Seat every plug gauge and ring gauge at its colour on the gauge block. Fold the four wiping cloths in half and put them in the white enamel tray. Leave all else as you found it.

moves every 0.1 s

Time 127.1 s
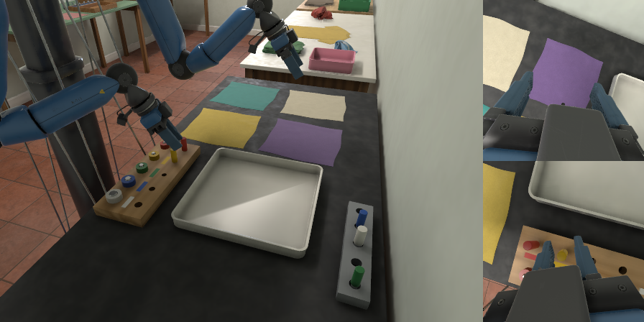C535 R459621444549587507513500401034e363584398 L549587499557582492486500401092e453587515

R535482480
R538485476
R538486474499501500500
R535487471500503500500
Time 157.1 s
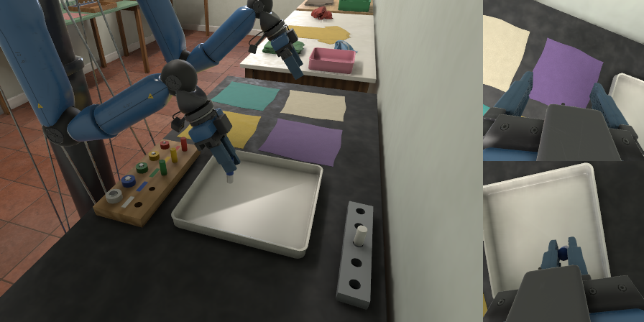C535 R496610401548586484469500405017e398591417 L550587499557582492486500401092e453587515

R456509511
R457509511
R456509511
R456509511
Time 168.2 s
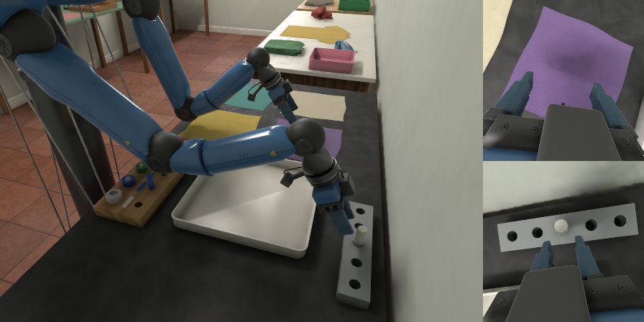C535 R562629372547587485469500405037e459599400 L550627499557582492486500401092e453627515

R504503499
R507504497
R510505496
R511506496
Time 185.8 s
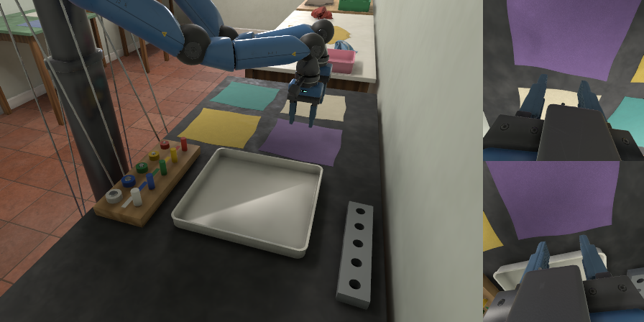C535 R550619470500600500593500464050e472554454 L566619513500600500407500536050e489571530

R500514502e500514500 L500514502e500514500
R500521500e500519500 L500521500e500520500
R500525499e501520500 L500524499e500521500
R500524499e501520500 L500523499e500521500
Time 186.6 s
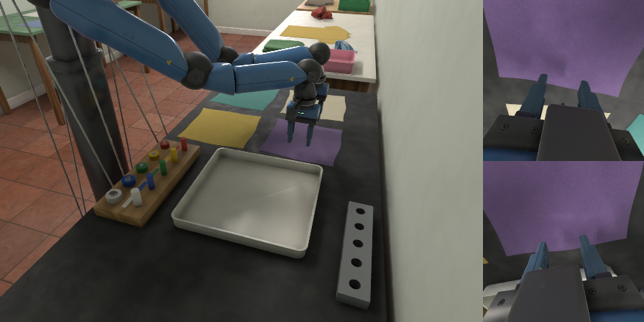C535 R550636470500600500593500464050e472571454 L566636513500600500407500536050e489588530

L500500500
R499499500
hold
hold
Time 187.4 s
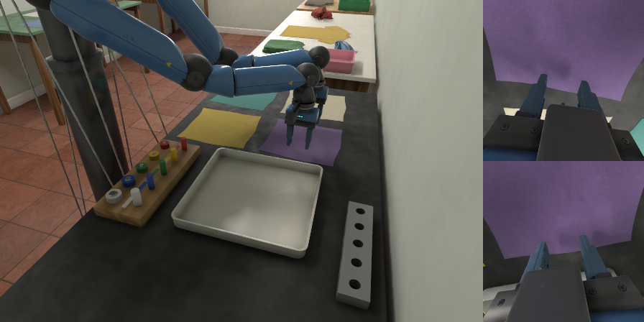C535 R550639470500600500593500464050e471572454 L566640513500600500407500536050e489589530

R498512499 L499512498
R498512499 L500513498
R499512499 L500513499
R499513500 L500512500
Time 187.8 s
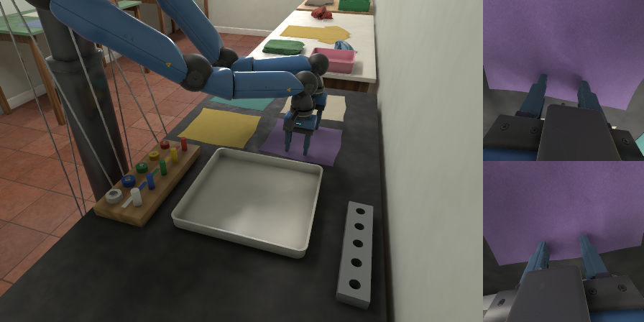C535 R549645470500600500593500464050e471572454 L566645512500600500407500536050e488589530

R500509500 L500510500
R500506500 L499506500
hold
L500505500
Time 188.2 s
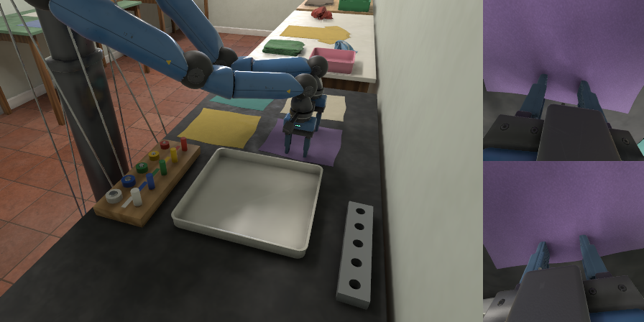C535 R549646470500600500593500464050e472570454 L566646512500600500407501536050e488589530

hold
hold
R500503500500500500494 L500504500500500500494
R500503500500500500490 L500503500500500500490
hold
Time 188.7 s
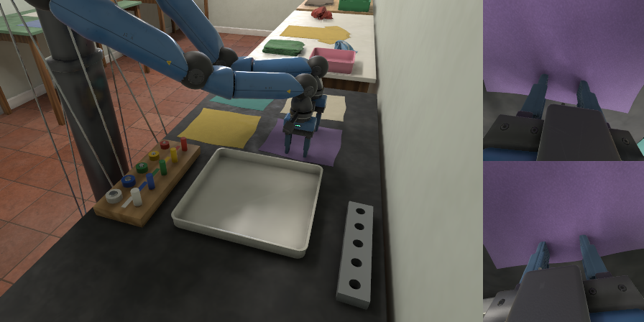C535 R549646470500600500593500464050e472571454 L566646512500600500407500536041e488589530

hold
L500503500
R500503500500500500493 L500503500500500500493
hold
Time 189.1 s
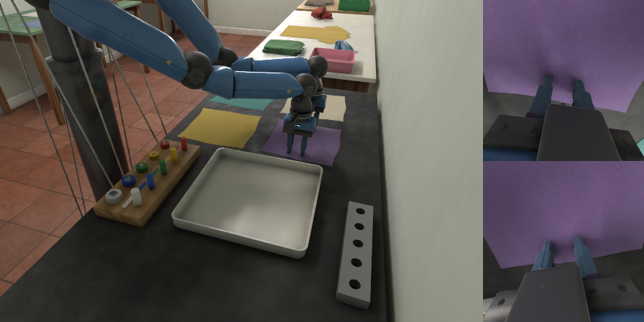C535 R549646470500600500593500464034e472571454 L566646512500600500407500536034e488589530

hold
R500503500500500500495 L500503500500500500495
hold
hold
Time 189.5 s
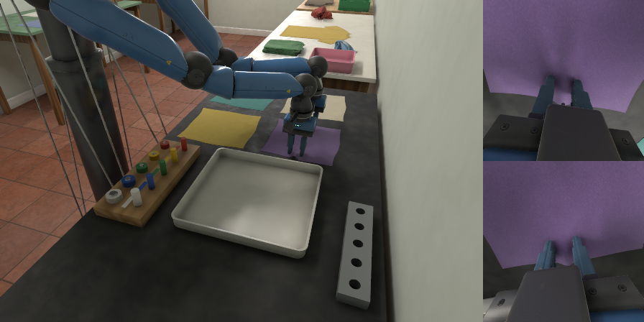C535 R549646470500600500593500464029e472571455 L566646512500600501407500536030e488589530

R501503499500500500494 L501503500499500501494
hold
L500503500500500500500
R500503499500500500495 L500503500500500500495
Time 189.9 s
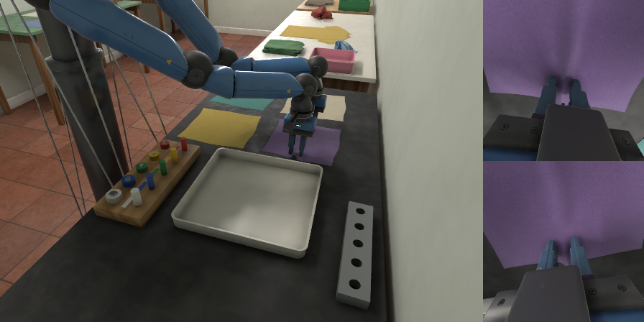C535 R549646470500600500593500464019e473570455 L566646512500600500407500536020e488589530

hold
hold
R500503500500500500494 L500503500500500500494
hold
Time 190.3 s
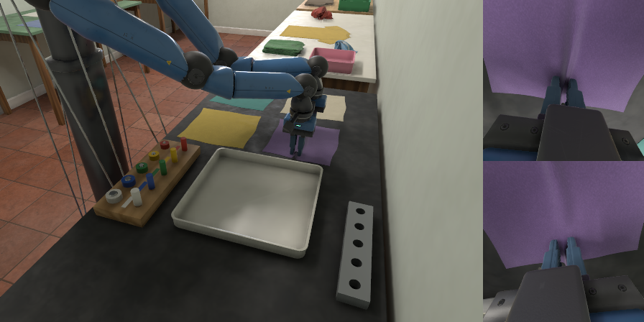C535 R549646470500600500593500464014e472571454 L566646512500600500407500536014e488589530

hold
R500503499500500500495 L500503500500500500496
hold
hold
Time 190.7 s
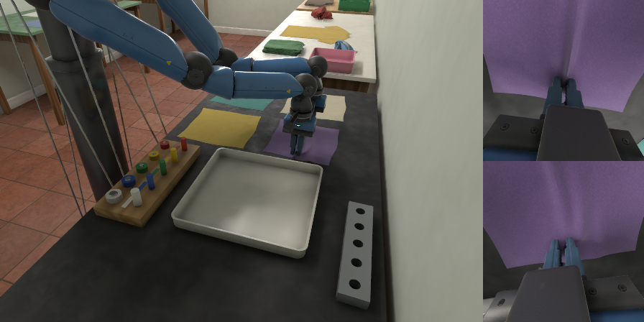C535 R549646470500600500593500464011e472571454 L566646512501600500407500536011e488589530

R500503499500500500496 L501503501500500501496
hold
L500503501500500500504
hold
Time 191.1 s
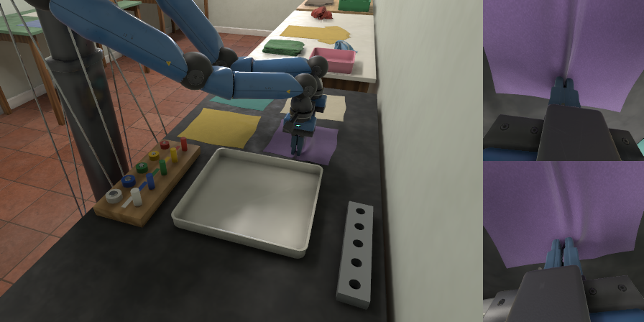C535 R549646470501600500593499464008e472571454 L566646512500600500407500537004e488589530

L500503501500500500495
hold
hold
hold
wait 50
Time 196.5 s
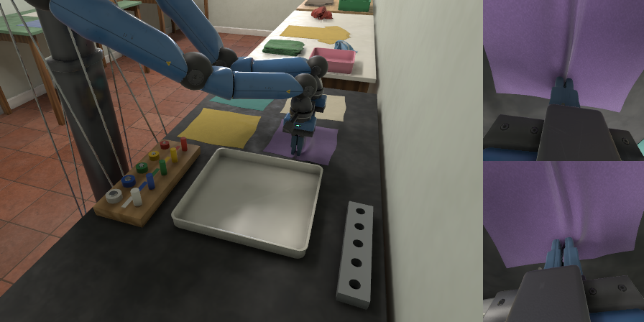C535 R549646470501600500593499464008e472571454 L566646512501600500407501537002e488589530

R500497499 L500497501
R500489499499501501500 L500489501
R500482498 L500481501
R500476499499500500495 L499476501
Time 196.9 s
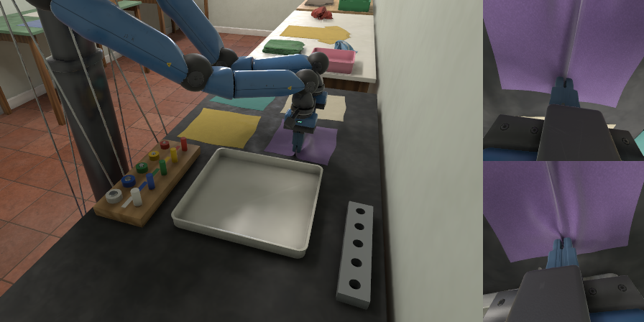C535 R549642470500600500593500464004e471572454 L566642512500600500407500536002e488590530

R500474499 L499474500500499500500
R500474499499500499500 L499473500
R502474499498500496500 L501473500499499496500
R504473499497499493500 L502473499498498493500
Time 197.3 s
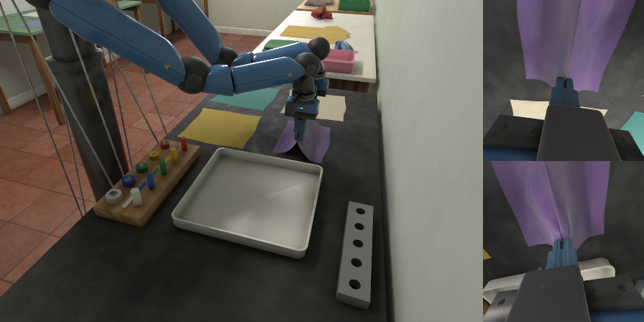C535 R550630469503600498593496464003e469574454 L566630512503600499406503535002e488589530

R505472498497498492500 L502472499497498492500
R504471498497498492500 L502471500497499491500
R504472499496498491500 L502472500497498491500
R505473499496498491500 L502473499497498491500
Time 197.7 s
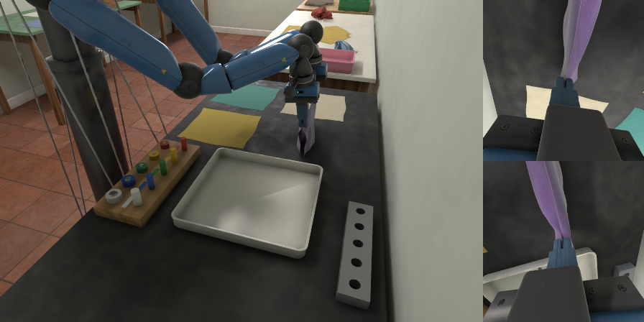C535 R552617469517598494593482467002e466578455 L567618512517598495407517532002e486591531

R505476498497499492500 L502475499497499492500
R504478498498499493500 L502478500497499493500
R503483499498499495500 L502483500498499495500
R502488499498499496500 L501488499499499496500
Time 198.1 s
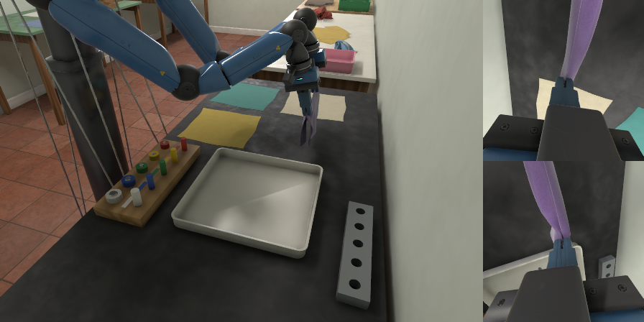C535 R554609468526596491591472469002e465579456 L568609512526596491409528530002e485592531

R501493500 L500493500
R500498500 L500498500
hold
hold
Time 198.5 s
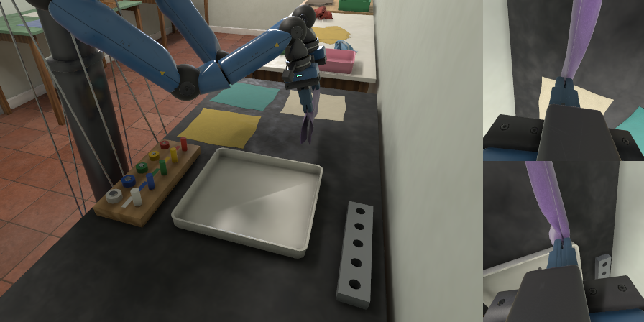C535 R554606468529595490591470470002e465579456 L568606512529595491409530529002e485592531

hold
hold
L500499501
L500499502
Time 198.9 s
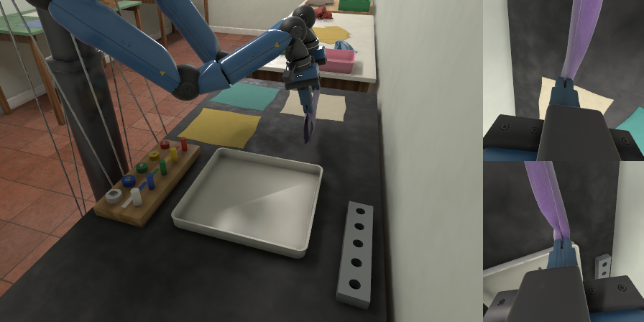C535 R554606468529595490591470470002e465579456 L568606512529595491409530529002e485592531

hold
hold
hold
hold
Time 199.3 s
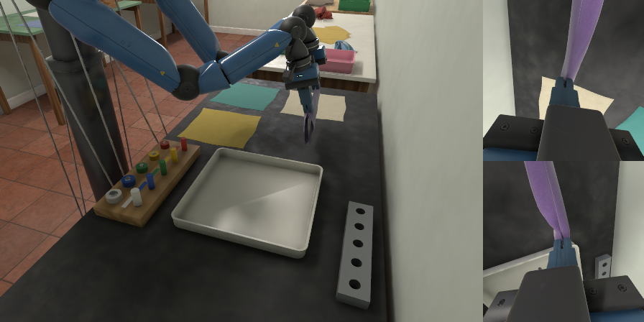C535 R554606468529595490591470470002e465579456 L568606512529595491409530529002e485592531

hold
hold
hold
hold
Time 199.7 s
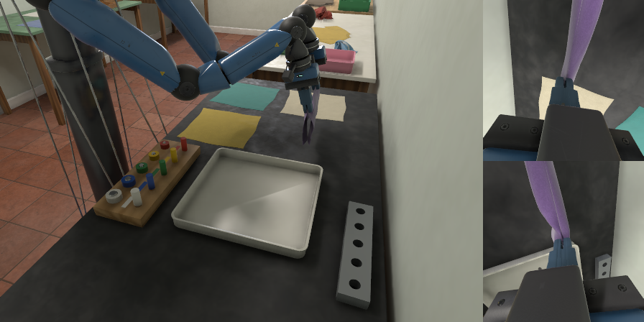C535 R554606468529595490591470470002e465579456 L568606512529595491409530529002e485592531

hold
hold
hold
hold
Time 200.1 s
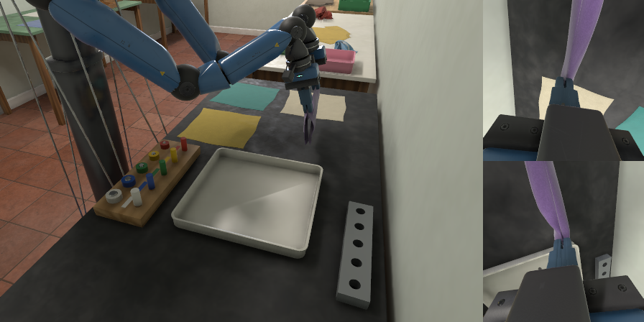C535 R554606468529595490591470470002e465579456 L568606512529595491409530529002e485592531

hold
hold
hold
R498499491 L498500492
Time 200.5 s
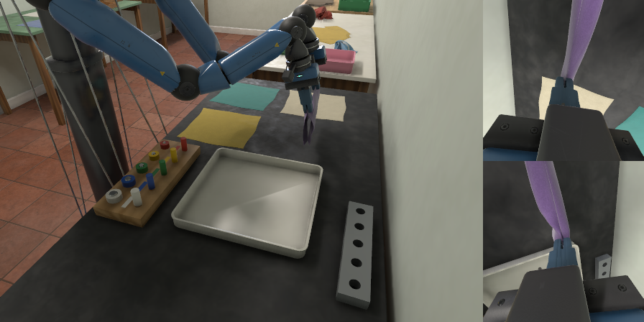C535 R554606468529595490591470470002e465579456 L568606512529595491409530529002e485592531

R497499482 L497500482
R495500472 L495499473
R494499466 L494499467
R494499464 L494499464499500499500
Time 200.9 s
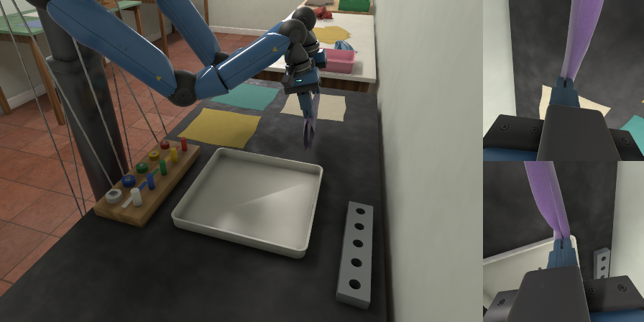C535 R552606457529595490591469471002e463582451 L566606501529595491409530529002e484592526

R494500464 L494499464
R494499464 L494499465
R494499465 L494499465
R494499465 L494499464
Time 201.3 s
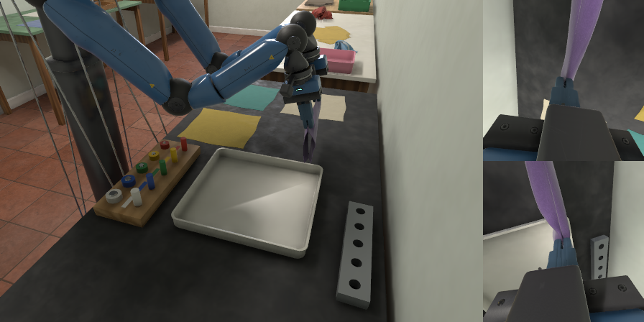C535 R550606441529595490591470470002e461585443 L564606485529595490409531529002e484590519

R494499464 L494499464
R494499464 L493499465
R494499464 L493499465
R493500465 L494499465
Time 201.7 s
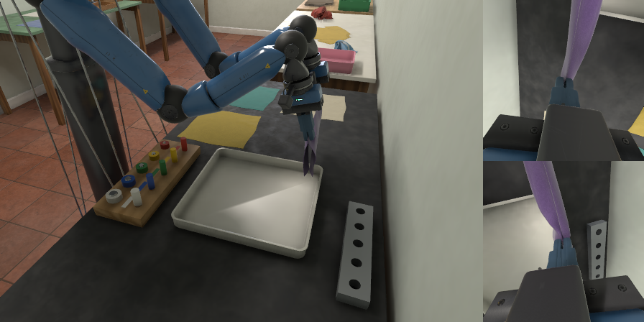C535 R547606425529595490591470470002e460586436 L561606469529595490409531529002e484587511

R493500465499500499500 L493499465
R493500465 L493499464
R493500465 L492500465
R492500465500500500500 L492501465
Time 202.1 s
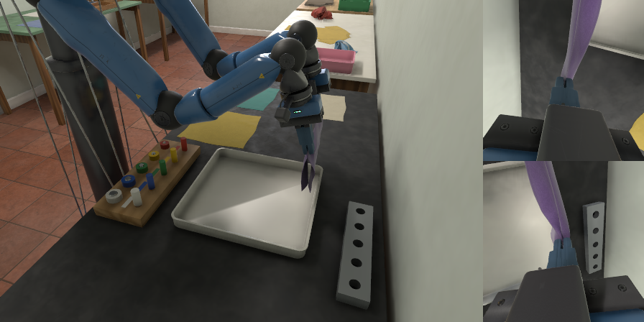C535 R544606410529595490590469471002e457587429 L558606453529595491409531529002e483583503

R492501465 L492501465
R491501465 L491501465
R491501465 L491501466
R492501468 L491501469
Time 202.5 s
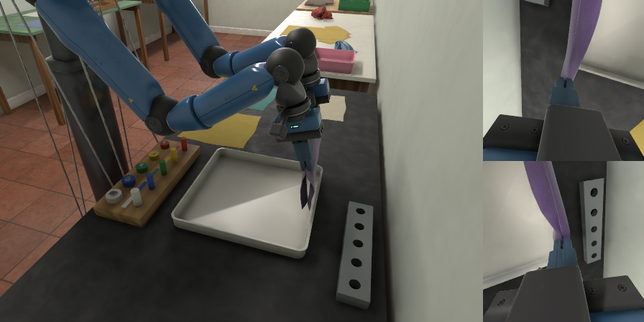C535 R541607394529595490590469471002e456587422 L555607438529595491409531529002e483578495

R493501472 L492501472
R494501479 L494501478
R496500485 L496500485
R498500492 L498499493
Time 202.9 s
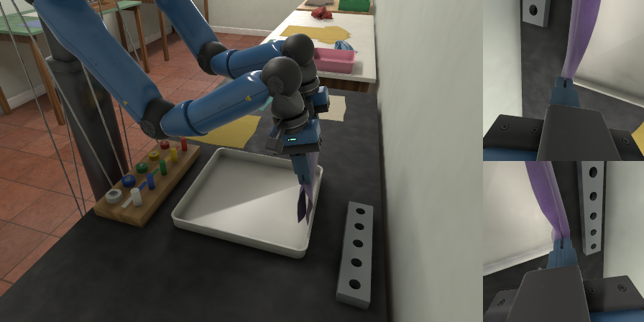C535 R538607384529595490590469471002e455587417 L552607427529595490409531529002e482573489

hold
L500500501
hold
hold
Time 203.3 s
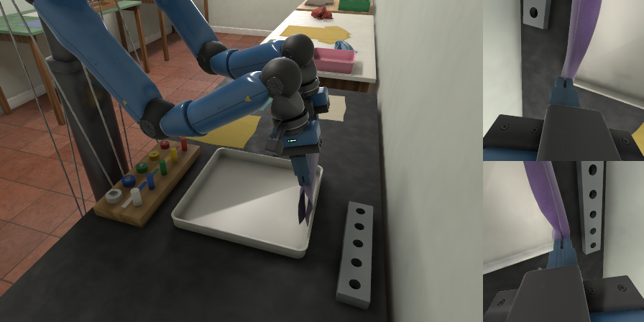C535 R538607383529595490590469471002e455587417 L552607427529595490409531529002e482573489

hold
hold
hold
hold
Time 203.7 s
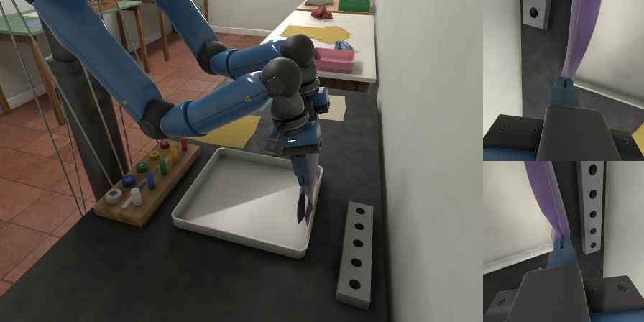C535 R538607383529595490590469471002e455587417 L552607427529595490409531529002e482573489

hold
hold
hold
hold
L500500500
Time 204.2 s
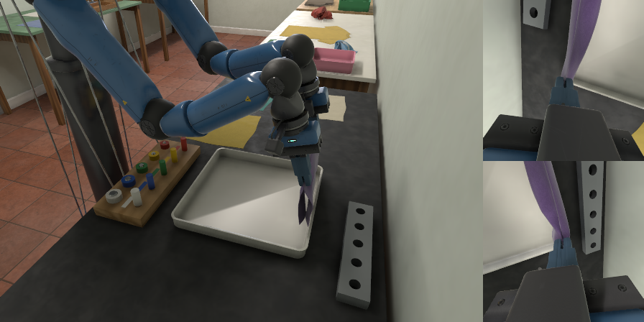C535 R538607383529595490590469471002e455587417 L552608427529595490409531529002e482573489

R500503500 L500503500
R499507501 L500506500
R499510501501500500500 L500510500
R499512501 L499513500500500499500
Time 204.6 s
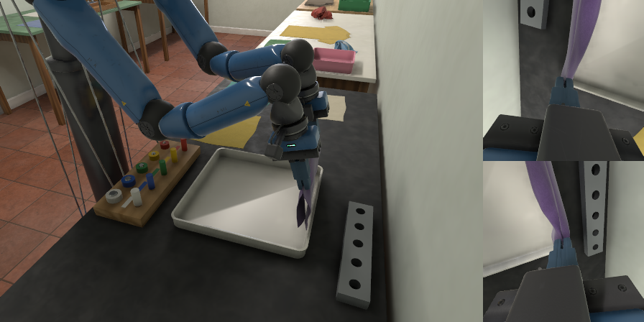C535 R538611384529595491590469470002e454588417 L552611427529595490409531529002e482574489

R498513501 L498513501
R496513502500499499500 L496512501
R494512502 L494511502500500499500
R492511502500500499500 L492511503
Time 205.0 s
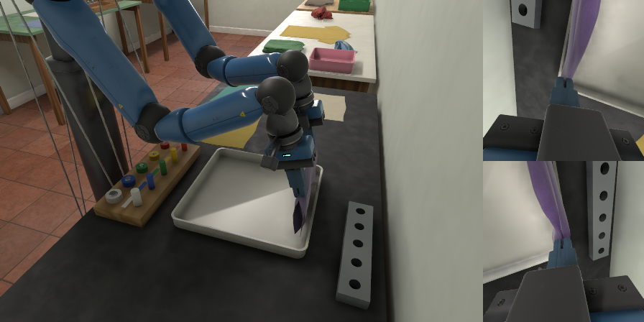C535 R536617384530595491591469471002e451590418 L550617428530595491410532529002e480577491

R491510503 L491510503
R490510503499500499500 L491510503500500499500
R490509503499500498500 L491510503499500498500
R491510504499500498500 L490510503499500497500
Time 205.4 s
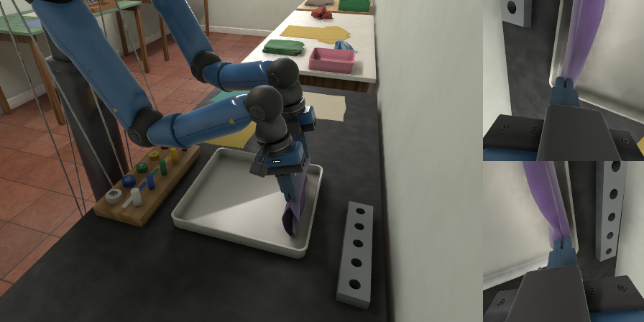C535 R532621386532594490590466471002e445594420 L546621429532594490410534529002e476582493

R491509503499500497500 L490510503
R490509503 L490509503499500498500
R490510503500500498500 L491509503499500497500
R491510503499500497500 L491510503499500497500
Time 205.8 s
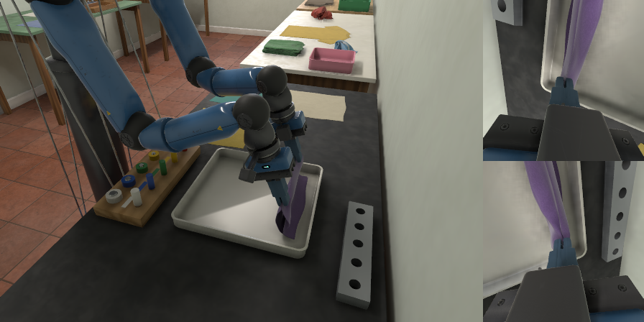C535 R528626387535593489589463471002e439598423 L542626430536593489412538528002e471587497

R490510503499500497500 L490510503499500498500
R490509504499500498500 L490509504499500498500
R491509504499500498500 L491509504499500497500
R491509503499500497500 L491510503499500497500
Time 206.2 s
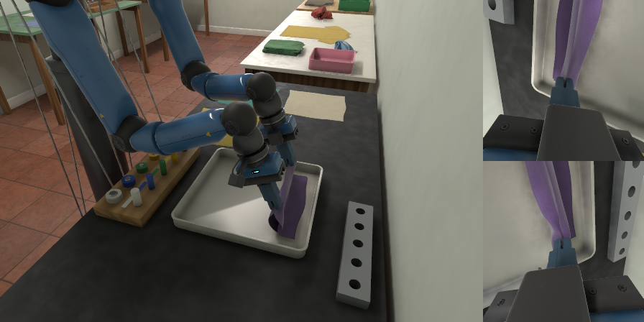C535 R523630388539591488587460472002e432602426 L538630432539591487413541528002e466592500

R490510503499500497500 L490510503500500497500
R490510503499500497500 L490509503499500497500
R491510503499500497500 L491510503499500498500
R491509503499500497500 L491510503499500498500
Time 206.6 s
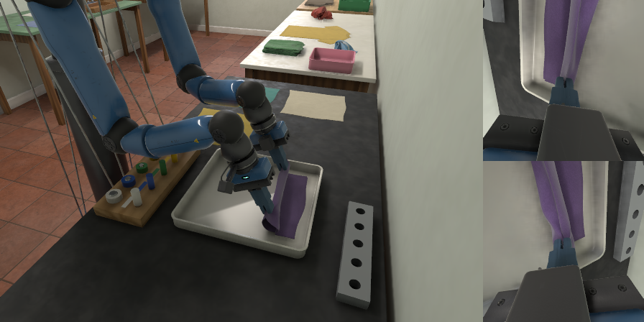C535 R519634390543589487585455473002e425605428 L533635433543589486415545527002e462595504

R491509503499500497500 L491510503499500497500
R491510503 L490510504499500497500
R490510503499500498500 L490509503499500497500
R489510504499500497500 L490510503499500497500
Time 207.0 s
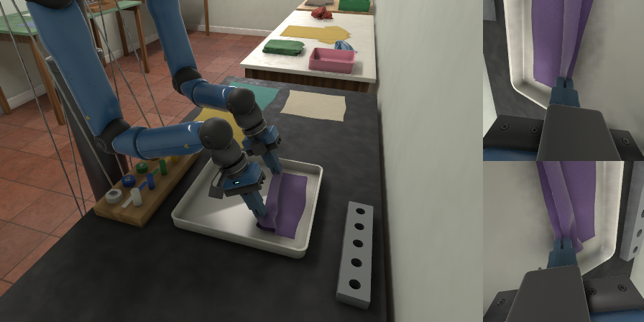C535 R515639391546588485583452473002e418607431 L529639434547587485417549527002e457599508

R490509504 L490509504
R490508503500500498500 L490508504500500499500
R490507503 L490507503
R491505503 L491505503
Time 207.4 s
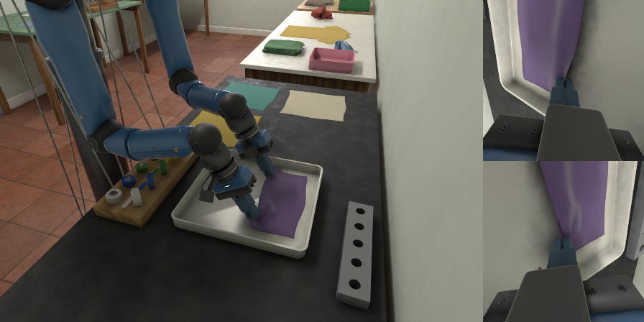C535 R511642393548587485582450473002e412608434 L525643436548587485418550527002e454601511

R492505502 L493504503
R495503501 L494503502
R497502501
hold
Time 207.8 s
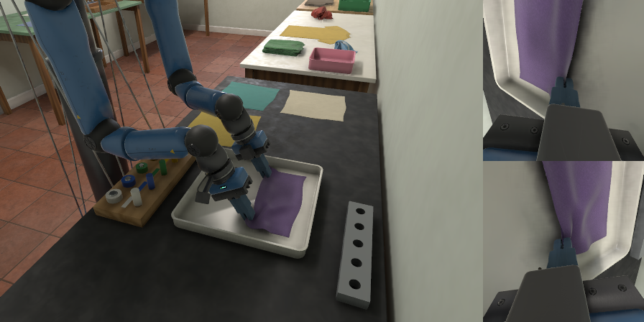C535 R509643393548586485582450473002e410608435 L523644436548587485418550527002e452602512

L500500500
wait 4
R500500501
hold
hold
hold
R500500500500500500518 L500500500500500500518
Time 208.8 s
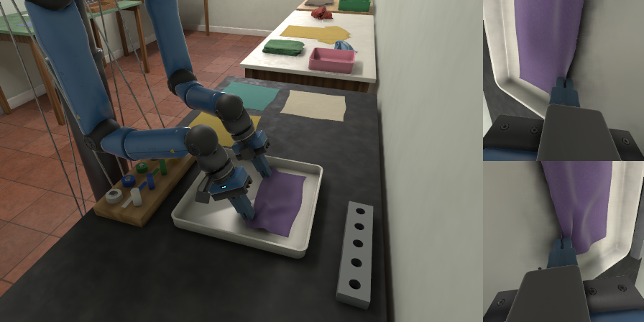C535 R509643393548587485582450473002e409608435 L523644436548587485418550527002e452602512

hold
hold
hold
L499501501500500500500
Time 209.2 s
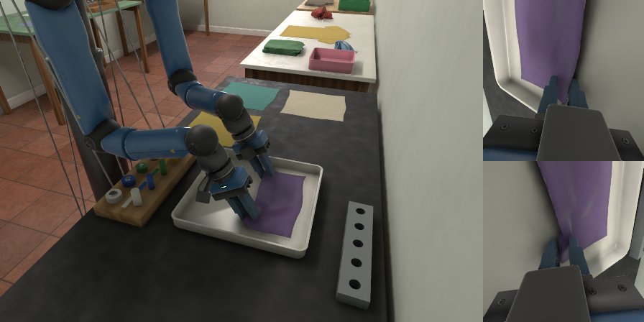C535 R509643393548586485582450473020e410608435 L523643436548586485418550526020e452602512

hold
hold
hold
R496499501 L497499501500500500503
R494497502500500501505 L494497502500500500505
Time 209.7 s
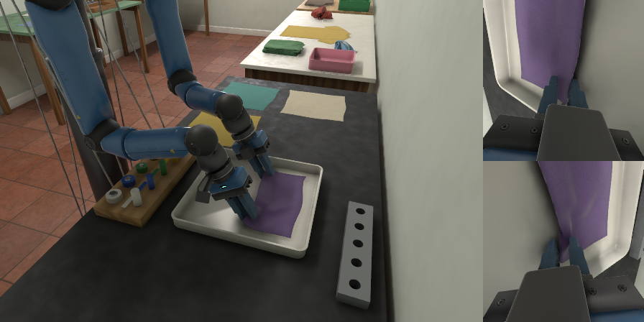C535 R508643393548586485582450473020e409608435 L523643436548586485418551526020e452602513

R492493502 L492494503
R491491503500500500507 L491491503
R491490503 L491490503
R491489503 L491489503500500500504
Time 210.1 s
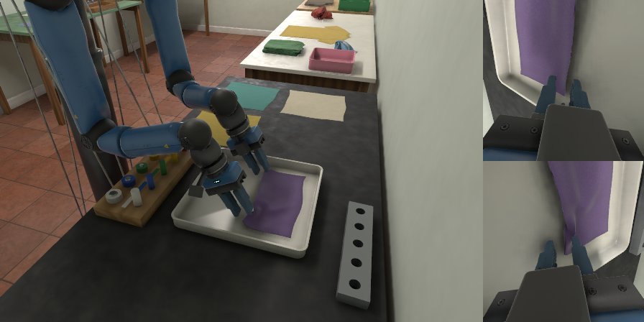C535 R504640395548587485583450473027e407609436 L519640438548586485418551526025e450603514

R492489503 L491489502
R492490503500500500503 L492490503
R494492502 L494492503
R496495501 L496495501
